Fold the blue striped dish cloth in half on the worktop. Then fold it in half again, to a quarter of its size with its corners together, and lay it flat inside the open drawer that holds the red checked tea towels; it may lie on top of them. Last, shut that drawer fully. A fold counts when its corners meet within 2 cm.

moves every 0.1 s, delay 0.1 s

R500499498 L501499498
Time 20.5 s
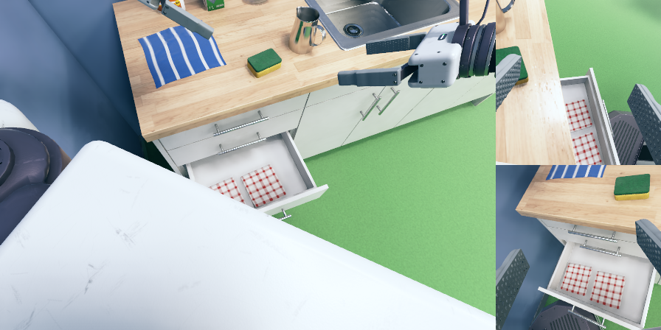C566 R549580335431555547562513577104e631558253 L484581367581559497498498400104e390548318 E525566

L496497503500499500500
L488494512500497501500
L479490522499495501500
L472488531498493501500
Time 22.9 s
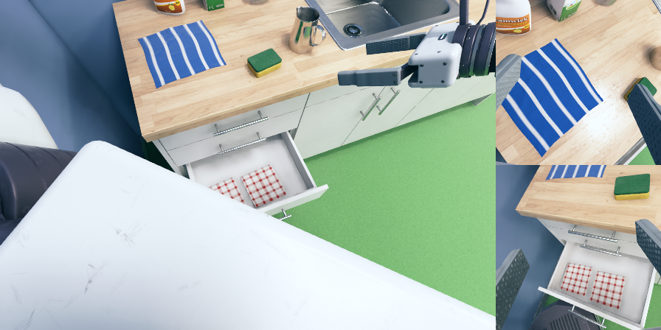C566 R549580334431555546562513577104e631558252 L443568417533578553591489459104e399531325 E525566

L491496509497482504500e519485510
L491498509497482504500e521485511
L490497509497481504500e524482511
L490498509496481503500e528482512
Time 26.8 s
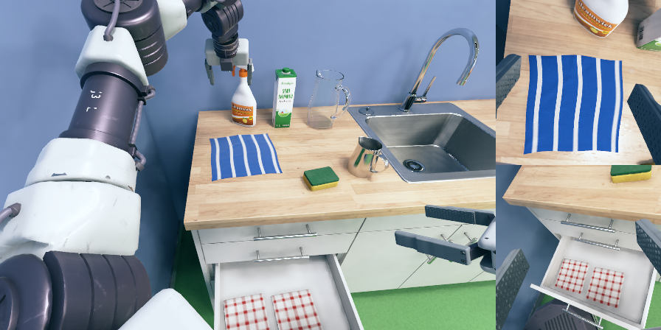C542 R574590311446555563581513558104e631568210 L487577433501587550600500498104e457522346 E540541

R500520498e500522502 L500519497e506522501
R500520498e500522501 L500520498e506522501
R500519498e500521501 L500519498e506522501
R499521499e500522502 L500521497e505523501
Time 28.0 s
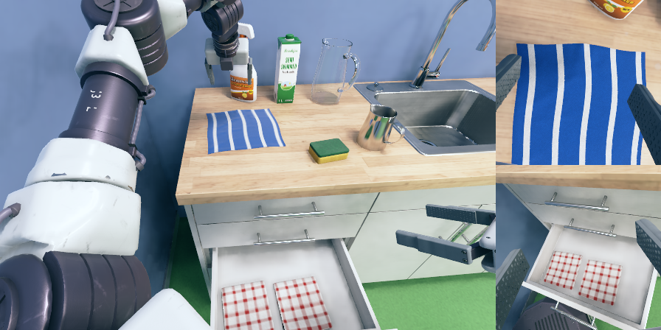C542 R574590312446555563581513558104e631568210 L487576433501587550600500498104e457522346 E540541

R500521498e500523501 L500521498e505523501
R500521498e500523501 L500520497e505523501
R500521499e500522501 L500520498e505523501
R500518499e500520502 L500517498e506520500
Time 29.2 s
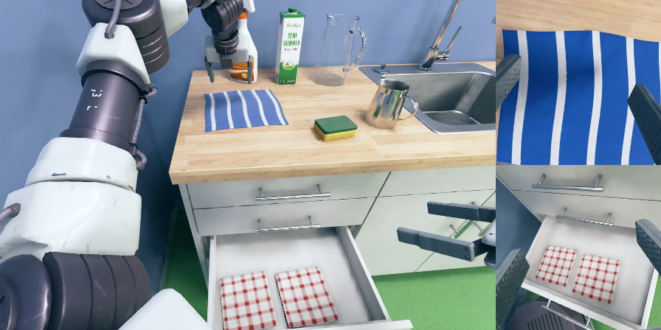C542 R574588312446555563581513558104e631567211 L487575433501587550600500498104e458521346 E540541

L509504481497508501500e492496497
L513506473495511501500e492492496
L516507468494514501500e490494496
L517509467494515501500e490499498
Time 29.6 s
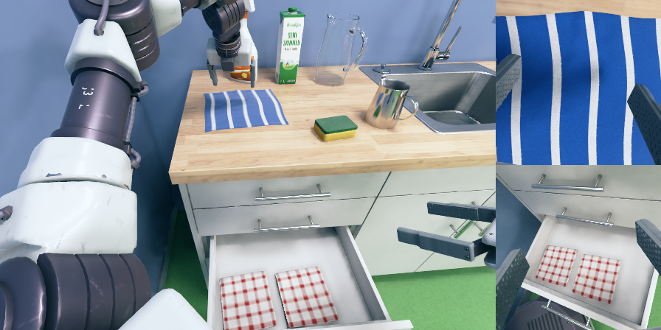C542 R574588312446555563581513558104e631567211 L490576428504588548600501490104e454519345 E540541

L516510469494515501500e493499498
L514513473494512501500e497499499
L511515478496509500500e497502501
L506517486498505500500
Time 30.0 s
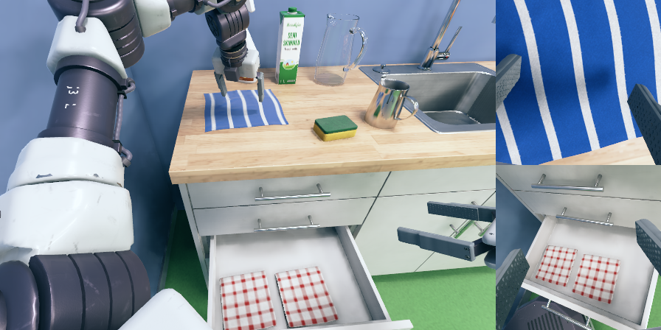C542 R574588312446555563581513558104e631567211 L498581415512592537595501468104e449518344 E540541

L502517494499502500500
L500510499
L500503499
hold
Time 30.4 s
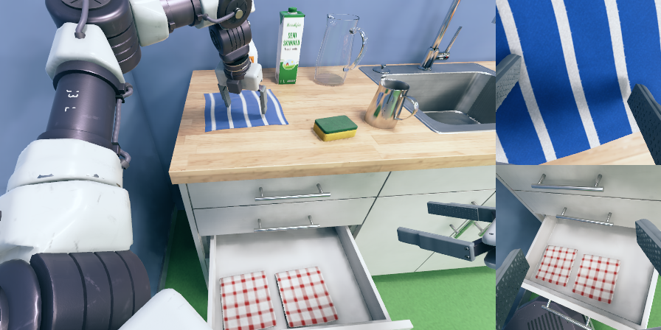C542 R574588312446555563581513558104e631567211 L499588412513593535593500464104e447521344 E540541

hold
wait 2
L500499498
L500498497
hold
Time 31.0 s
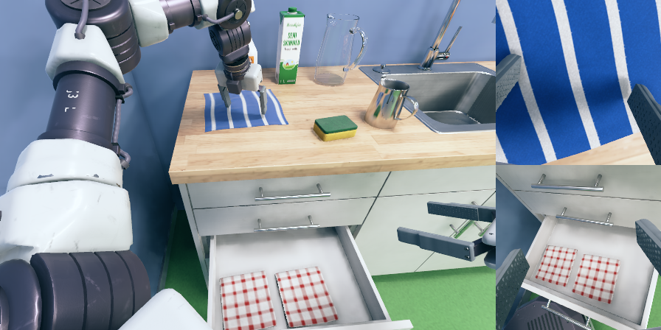C542 R574588312446555563581513558104e631567211 L499588411513593535593500464104e447521344 E540541

hold
hold
hold
L499502499
L499504500
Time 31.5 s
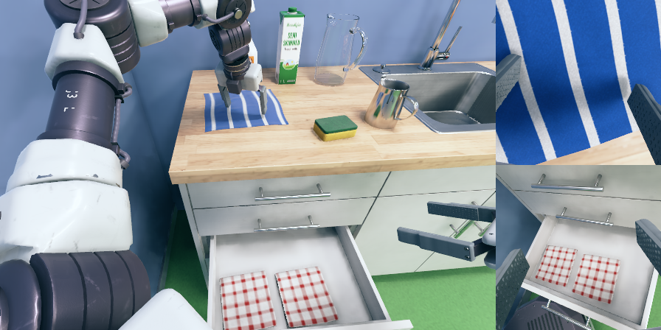C542 R574588312446555563581513558104e631567211 L499588411513593535593500464104e447521344 E540541

L500505500
L500505500
L500504499
L500504499
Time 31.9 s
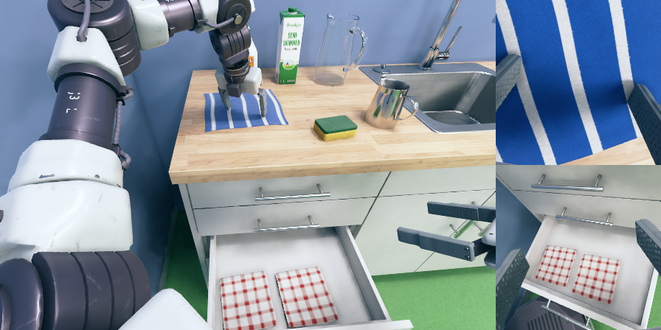C542 R574588312446555563581513558104e631567211 L499590412513593535593500464104e447522345 E540541

L500505498
L500499498
hold
L500499500
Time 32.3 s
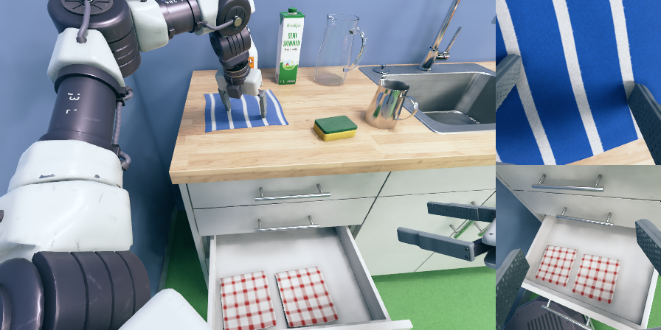C542 R575588312446555563581512558104e631567211 L499591412514593535593500464104e446522345 E540541

hold
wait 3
L500500498
L500500494
L501500488
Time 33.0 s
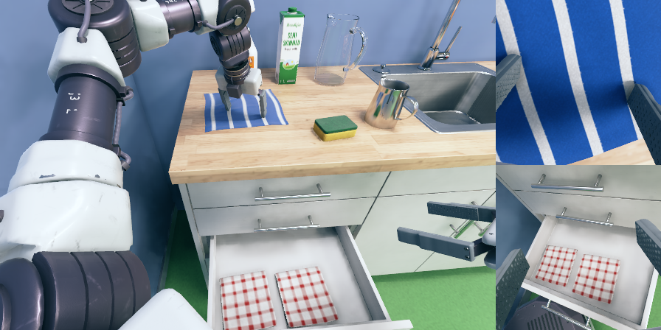C542 R574588312446555563581513558104e631567211 L499591412513593535593500464104e446522345 E540541

L503500481
L504500474
L505500469
L506499466e494494496
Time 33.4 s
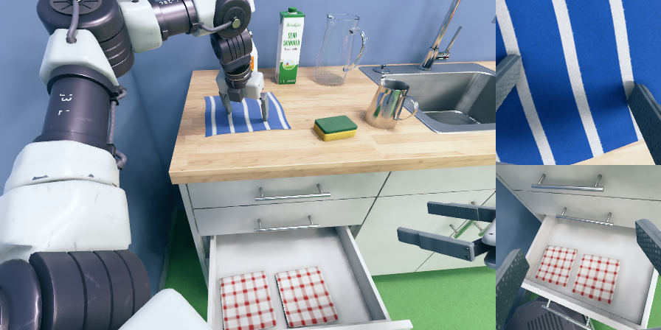C542 R574588312446555563581513558104e631567211 L500591405514593535593500464104e443522344 E540541

L506500465499499500500e496490495
L506500465e497492496
L506500466e499495497
L506500469e501492496
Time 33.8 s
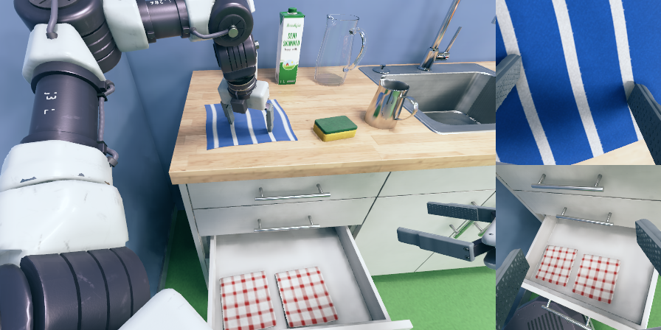C542 R574588312446555563581513558104e631567211 L503591391513593535594500465104e439520342 E540541

L505500474e503490496
L503500479e503491497
L502500485500499500500
L501500490
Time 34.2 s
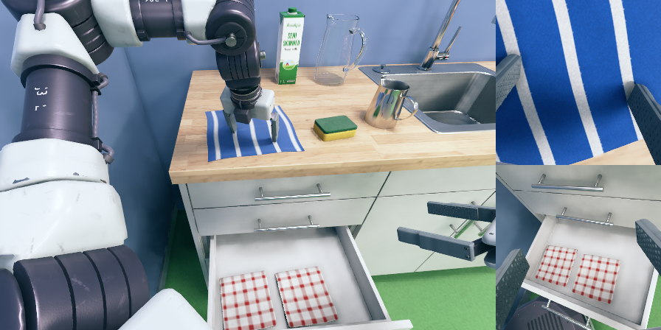C542 R574588312446555563581513558104e631567211 L505591381513593535594500465104e439516340 E540541

L501500495
hold
hold
hold
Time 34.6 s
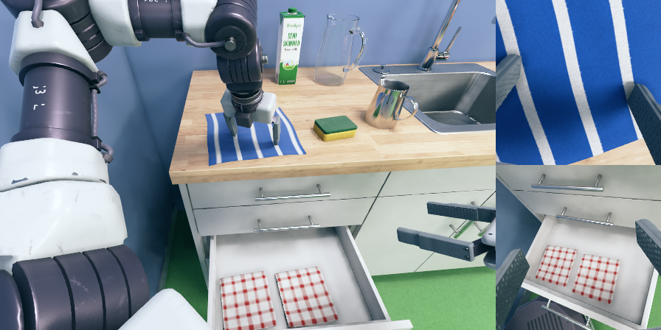C542 R575588312446555563581513558104e631567211 L506591378513593536594500466104e439516340 E540541

R491497506501501500494 L500495499
R480495514503502500484 L500489499
R469494522504504500500 L499482501
R462493527505505500479 L499478503500500500490e503488494
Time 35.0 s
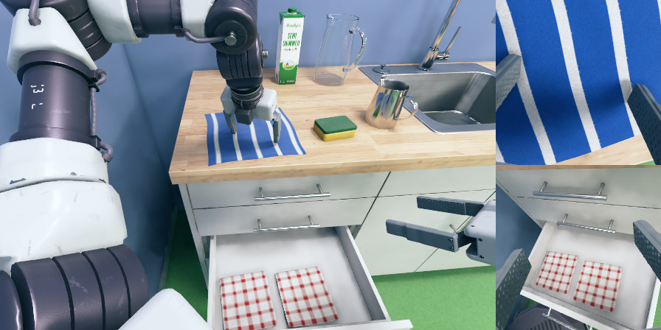C542 R569587316447554566582511556096e630567215 L506588378513593535594500466104e439515340 E540541

R458491529505505500500 L497480510500497500500e506487494
R458490530505505500485 L496485518500493500477
R458491530506505500500 L494491526501491500500
R458491531506506500483 L493495531501489500478
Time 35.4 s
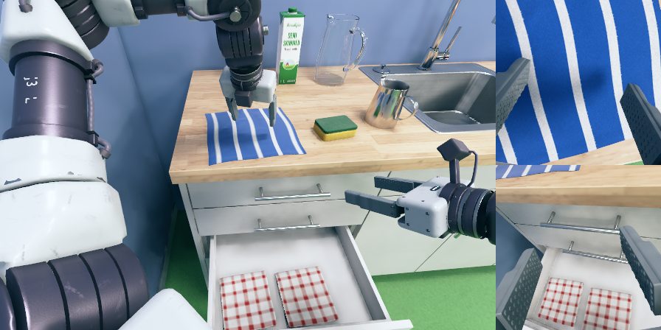C542 R552583329452549573586507551070e625568232 L505581384511593536596500472082e441510338 E540541

R458491530505506500500 L493497532501489500500
R457490530506505500484 L493498533501489500476
R458491529506505500500 L493498532502488500500
R459491529506506500483 L493498531502488500478
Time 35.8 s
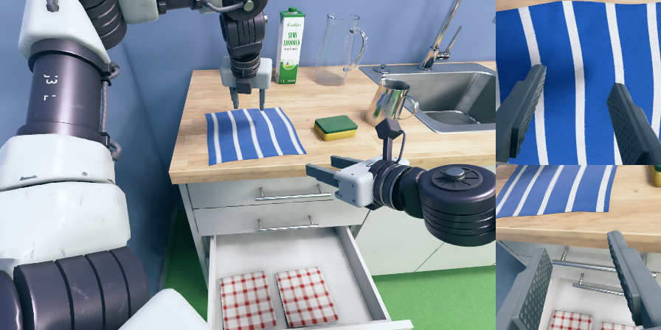C542 R534580342458543580589504545049e614568250 L501580398505593538599500488053e447510339 E540541

R459491530506506500500 L494498528502488500500
R460493530506506500487 L494499525502489500484
R465496528505505500500 L495502522501491500500
R471500525504503500500 L496504518501494500500
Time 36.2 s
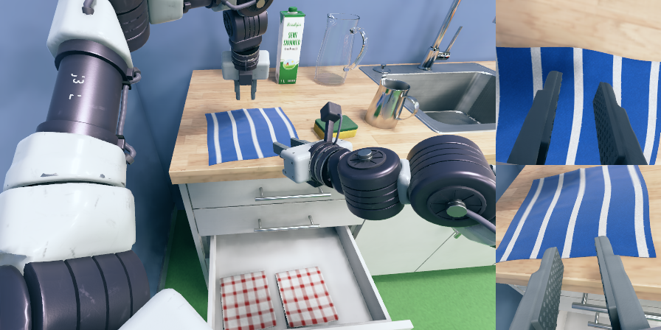C542 R519577353464537586592501539031e599569265 L499580409499592539600500503030e455511341 E540541

R477507523502502500500 L498509512
R482512521 L499513507501499501500
R487513518 L499513502
R491512514 L500510499
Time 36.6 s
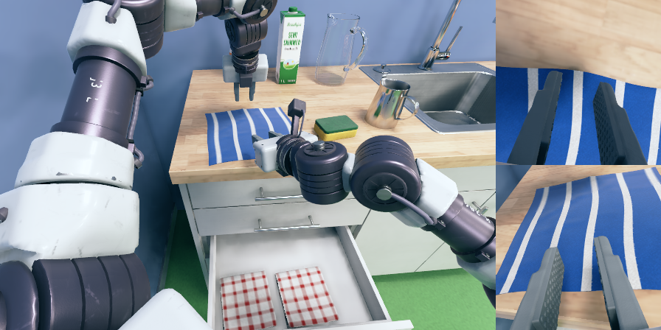C542 R507581365467535588593500536030e587571272 L498585415496592540600500508030e460514343 E540541

R496507507 L500505498
R499502501 L500501498
hold
hold
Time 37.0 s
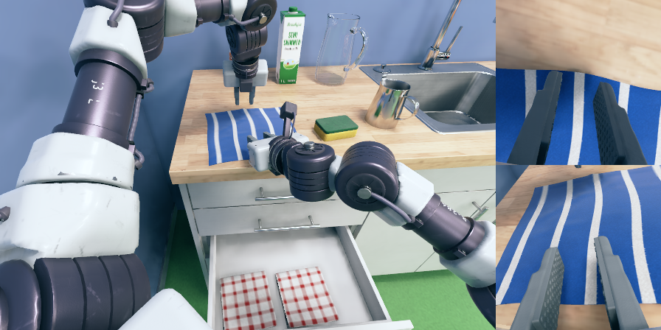C542 R506583368467534588593500536030e584573274 L498587415496592540600500508030e459516343 E540541

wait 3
R501498498
hold
R500498498
hold
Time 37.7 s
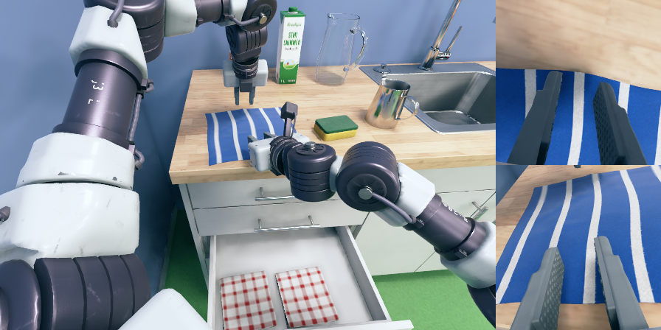C542 R506583368467534588593500536030e584573274 L498587415496592540600500508030e459516343 E540541

hold
R500500498 L500500498
R500502498 L500502498
R500504498 L500503498
R500505499 L500504498
R500505499 L500504498
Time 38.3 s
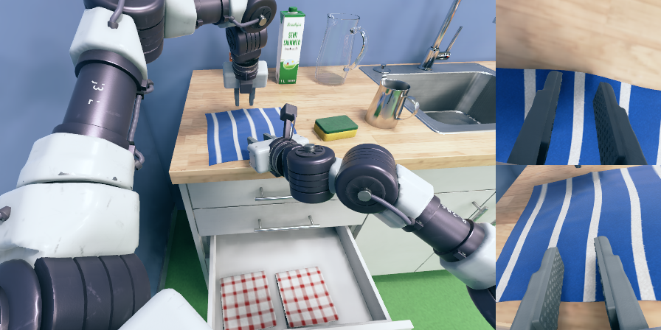C542 R506584368467534588593500536030e584574273 L498588415496592540600500508030e459516344 E540541

R500504499 L500504499
R499504498 L501503499501500499500
R499504498 L501503498
R499504498 L500504498
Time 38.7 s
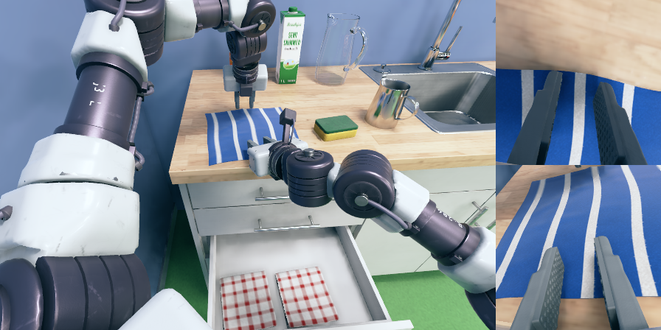C542 R506587368467534588593500536030e584575273 L498590415497592540600500508030e458518344 E540541

R500504499 L500504498
R501505499 L501504498
R500504499 L501504498e505500501
R500504498 L500504498
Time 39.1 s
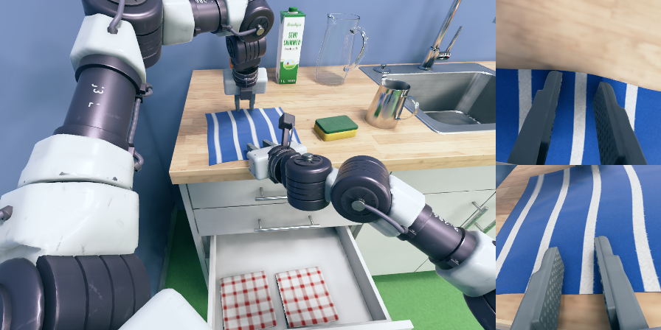C542 R506589368467534588593500536030e584577273 L498593415497591541600499508030e457519345 E540541

R500504498 L500503498
R500505498 L499504498
R500499499 L500499499
hold
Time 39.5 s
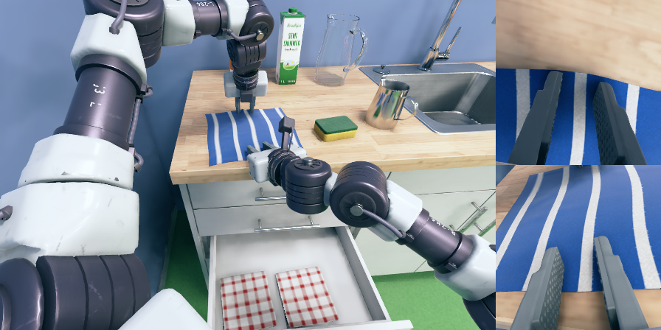C542 R505590368467533588594500535030e585578273 L498594415497591541600499508030e458518345 E540541

hold
hold
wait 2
R500500498 L499500498
R500501498500500500492 L499501498500500500492
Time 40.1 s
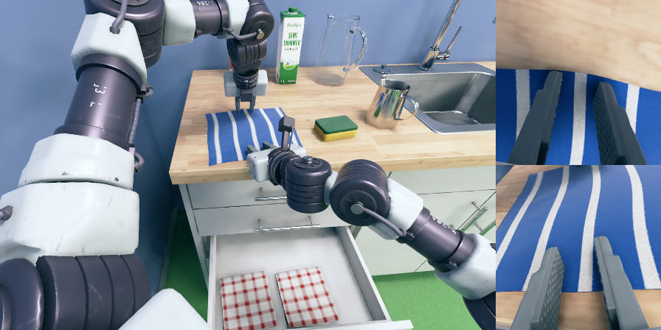C542 R505590368467534588593500536030e584578272 L498594415497591541600499508030e458518345 E540541

R500501499
R500501500500500500490 L500502499500500500490
R500501500500500500490 L500501500500500500490
R500501500500500500490 L500501500500500500490
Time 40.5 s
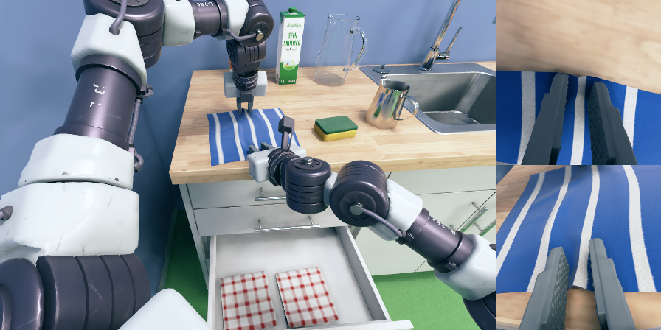C542 R505590368467534588593500536020e585578273 L498594415497591541600499508019e458519345 E540541

R499501500
R499501500500500500495 L500500499500500500495
L500501499500500500495
R500501500
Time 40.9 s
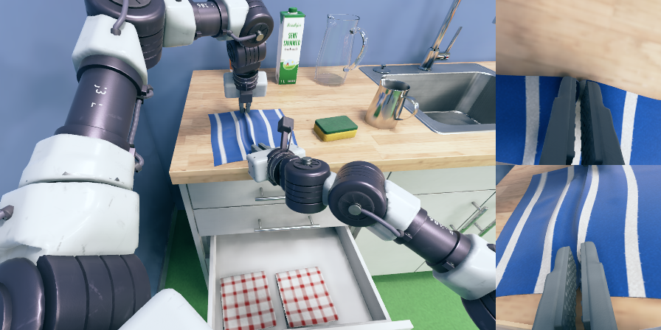C542 R505591369467534588593500536005e584578273 L498595416497591540600500508004e458519345 E540541

hold
hold
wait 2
R502490500 L501490500503502500500
R504478500 L503478500505504500500
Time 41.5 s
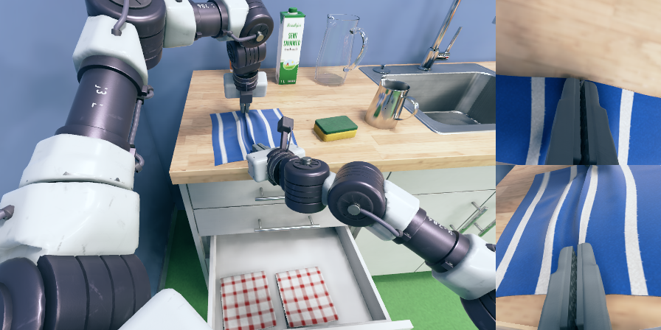C542 R505591369467534588593500536002e584578273 L498595416497591540600499508002e458519345 E540541

R505464499 L505464500507506500500
R507456498500501500500 L506455500508508500500
R511454499 L510453501510509500500
R516458501501501500500 L515456502510509500500
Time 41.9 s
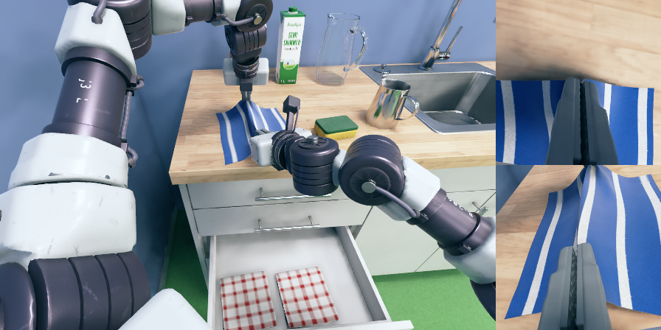C542 R507578369467534588594500535002e584570274 L500582416501587548600499500002e454514342 E540541

R527468503500502500500 L527466503508508497500
R538476505 L539475504507506494500
R543482505499502500500 L545483505506505493500
R543486504 L544486505506505493500
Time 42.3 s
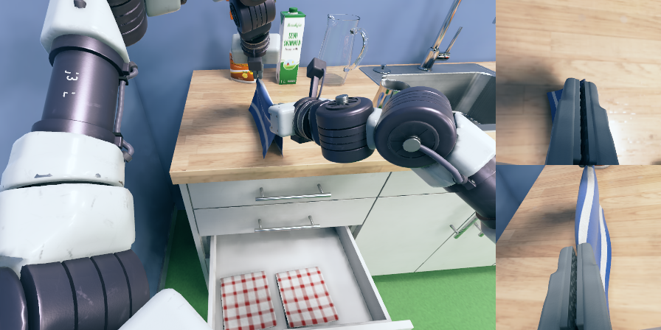C542 R518564371469534589594500533002e589560273 L511568418510581558599496488002e456509340 E540541

R534489503499501500500 L536489503505505493500e514509507
R525491502 L526492502503503495500e510512507
R513494501500501500500 L513495501502502497500e507509505
L505497499
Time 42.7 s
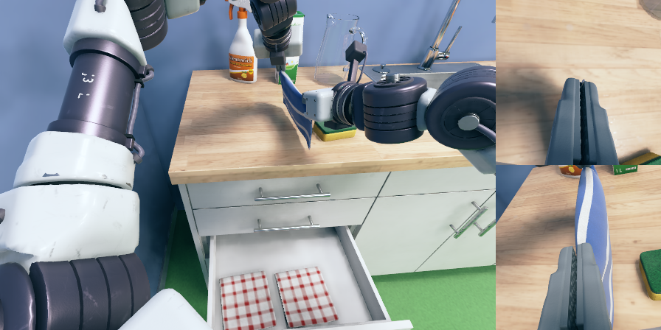C542 R532559373470535589595500532002e595557269 L526563420521576562598488482002e461511341 E540541

hold
L500498498
hold
hold
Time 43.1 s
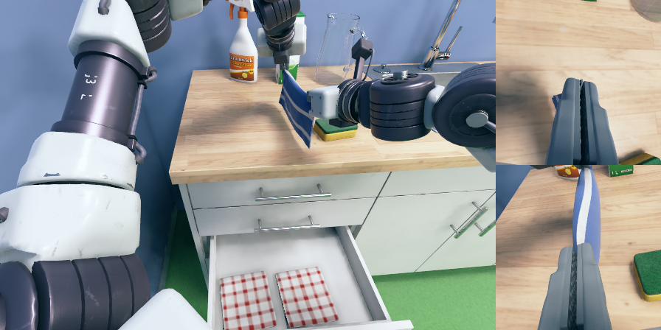C542 R534559373471535589595500531002e596556269 L527563421522575563597487481002e462512341 E540541

R500499498
hold
L500499498
hold
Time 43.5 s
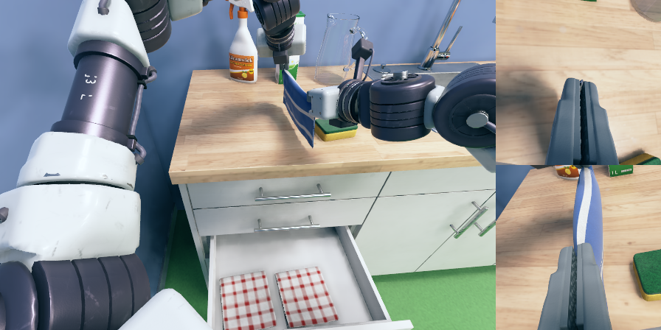C542 R534559373471535589595500531002e596556269 L527563421522575563597487481002e461512341 E540541

hold
hold
hold
hold
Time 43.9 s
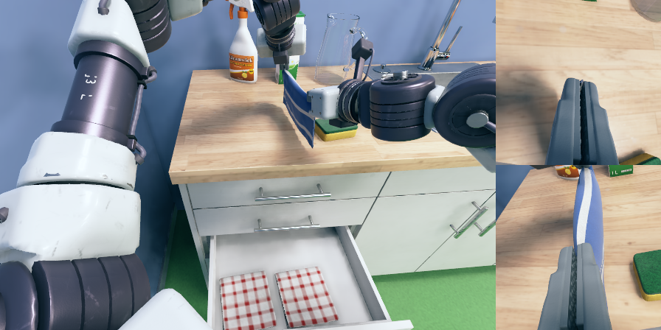C542 R534559373471535589595500531002e596556269 L527563421522575563597487481002e462512341 E540541

hold
hold
hold
hold
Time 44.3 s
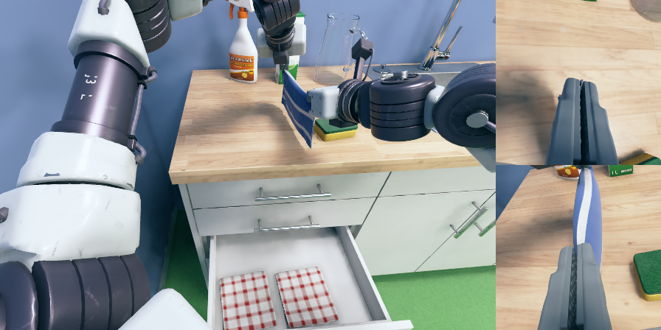C542 R534559373471535589595500531002e596556269 L527563421522575563597487481002e462512341 E540541

hold
hold
R495505497 L496505498501500496500
R488512495501500500500 L490512497501500493500
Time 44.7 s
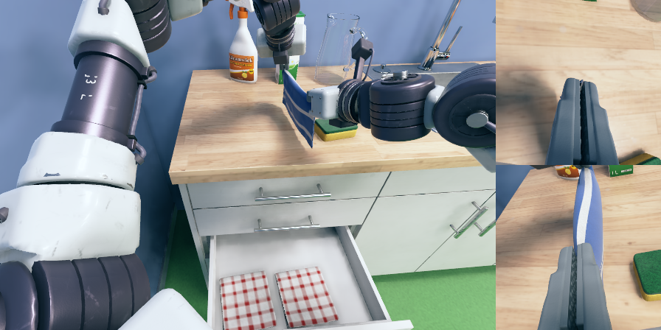C542 R534559373471535589595500531002e596556269 L527563421522575563597487481002e462512341 E540541

R478514495501499500500 L481516497499499492500
R472513495501498500500 L475515497498498493500
R470513495501498500500 L472514496497497494500
R469513495502498500500 L471513495496497495500
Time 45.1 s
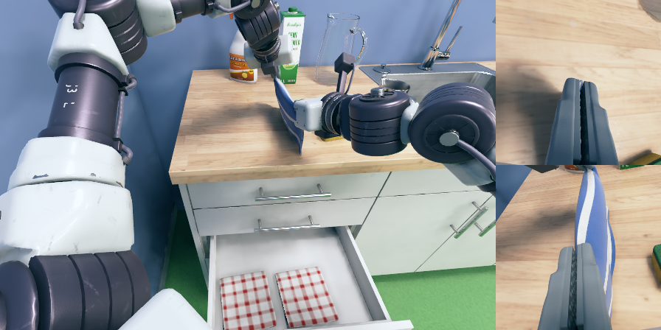C542 R526565372470534589595500532002e593561270 L520569420528573563596478482002e449518343 E540541

R471514495502498500500 L472514495496497495500
R473516495501497500500 L473516495495496495500
R474518495501497501500 L473517496494495494500
R475519495501497501500 L474518496493494494500
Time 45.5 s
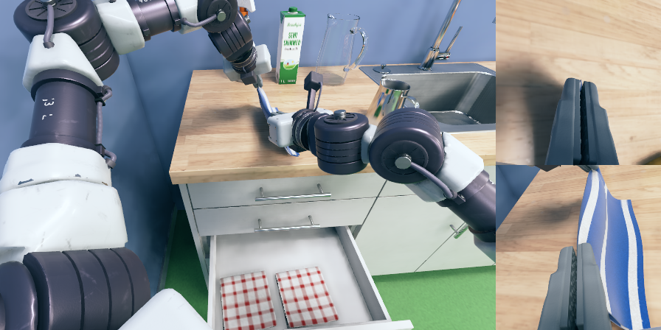C542 R514571370467532589594499535002e588566273 L509575418531574560595470489002e436524342 E540541

R478519495501497500500 L476518495493494495500
R480518495501496500500 L478517495493494495500
R482518494501496500500 L479516495492494496500
R483518495500496500500 L480516495492495496500
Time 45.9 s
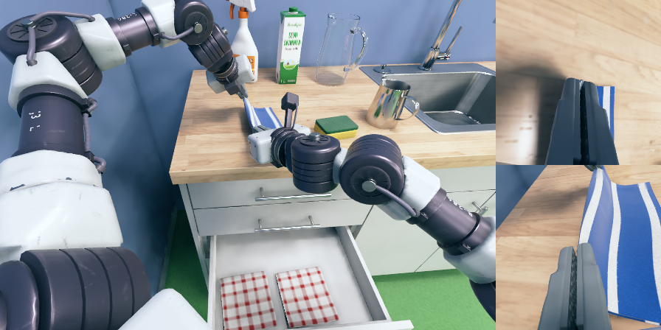C542 R504579369462531587592500540002e584573274 L498583417532577555592461501002e428531341 E540541

R484516495500496500500 L483514495493496497500
R485513496500496500500 L484512496495496498500
R486509496500497501500 L486508496497497499500
R488508496500497500500 L488507496497498500500
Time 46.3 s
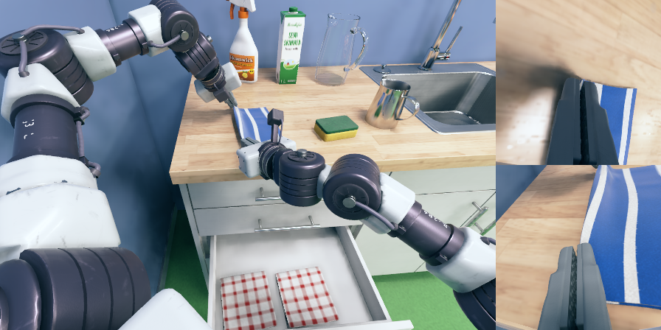C542 R497587368458531585589499545002e582577274 L491590416532581549590458511002e423535340 E540541

R493504497 L493503497498499500500
hold
L500499499
hold
